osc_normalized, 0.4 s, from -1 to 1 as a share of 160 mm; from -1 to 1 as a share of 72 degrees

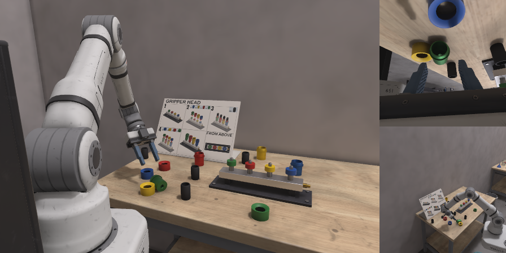R 534 -30 91, -45 -45 -77, 70 -71 1, 51. Camera -354 -274 432, 97 10 -23, 10 -100 -2

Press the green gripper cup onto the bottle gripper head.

[-0.075, -0.049, -0.272, 0.002, 0.002, -0.009, 0.14]
